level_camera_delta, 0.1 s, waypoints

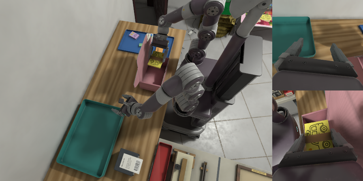R 41 878 630, -25 74 -63, -93 0 38, 86. L -192 884 330, -68 59 44, 55 2 83, 94. Base. Camera 1056, -10 90 42, 99 11 0

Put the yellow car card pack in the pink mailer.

R484536458500493500497 L500500500501501499500 B501500500
